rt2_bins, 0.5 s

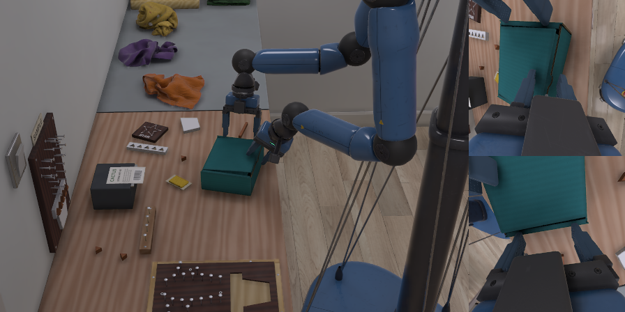R 480 -47 75, -2 24 -97, 100 9 0, 84. L 396 49 79, 53 -22 -82, -85 -9 -52, 40. Base. Camera -52 1534 1173, 27 -77 -58, -95 -32 -1

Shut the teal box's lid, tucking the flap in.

0 128 128 136 128 128 128 28 127 128 125 127 129 128 147 128 128 128
